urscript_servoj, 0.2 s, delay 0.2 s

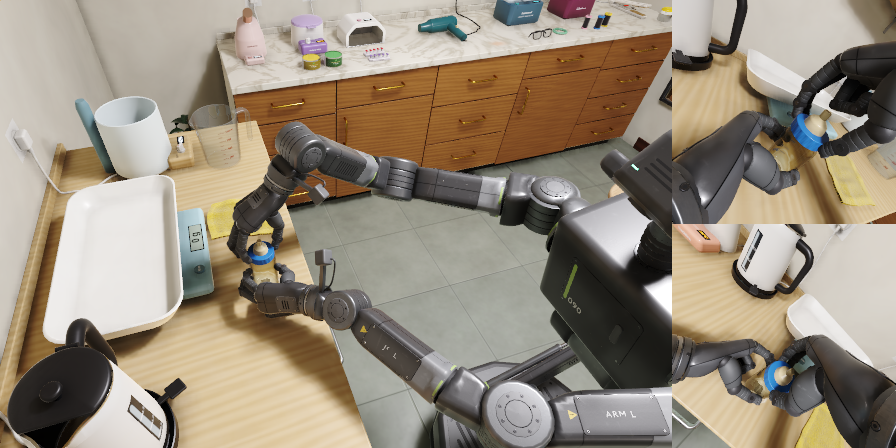R joints 94 40 -42 72 61 -92 7, 660 -314 995, 0 0 -100, 98 21 0, 42, tips 16 21 124, 23 79 125, 6 78 125, -10 43 56, -22 42 51. L joints 93 -15 -84 47 37 -23 121, 665 -314 926, 10 -93 -36, -99 -11 0, 44, tips 15 -16 124, 24 -74 125, 7 -77 125, -10 -43 56, -22 -42 51. Torso joints 160. Camera 695 268 1618, -22 -68 -70, -95 31 0
servoj([1.6447, 0.6917, -0.7295, 1.2603, 1.0699, -1.6022, 0.1299]) # right
rq_move(143) # right
set_thumb([0.016, 0.021, 0.124]) # right
set_index([0.023, 0.079, 0.125]) # right
set_middle([0.006, 0.078, 0.125]) # right
set_ring([-0.010, 0.043, 0.056]) # right
set_little([-0.022, 0.042, 0.051]) # right
servoj([1.6290, -0.2606, -1.4611, 0.8140, 0.6428, -0.4077, 2.1143]) # left
rq_move(137) # left
set_thumb([0.015, -0.016, 0.124]) # left
set_index([0.024, -0.074, 0.125]) # left
set_middle([0.007, -0.077, 0.125]) # left
set_ring([-0.010, -0.043, 0.056]) # left
set_little([-0.022, -0.042, 0.051]) # left
set_torso([0.160])

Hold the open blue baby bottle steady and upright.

servoj([1.6977, 0.5903, -0.8759, 1.3115, 0.6827, -1.8597, 0.9322]) # right
rq_move(182) # right
set_thumb([0.019, 0.058, 0.110]) # right
set_index([0.022, 0.056, 0.120]) # right
set_middle([0.006, 0.060, 0.120]) # right
set_ring([-0.010, 0.042, 0.056]) # right
set_little([-0.021, 0.042, 0.051]) # right
servoj([1.6252, -0.2623, -1.4615, 0.8073, 0.6414, -0.4040, 2.1145]) # left
rq_move(176) # left
set_thumb([0.019, -0.056, 0.111]) # left
set_index([0.022, -0.054, 0.120]) # left
set_middle([0.006, -0.055, 0.118]) # left
set_ring([-0.010, -0.044, 0.056]) # left
set_little([-0.021, -0.041, 0.051]) # left
set_torso([0.161])
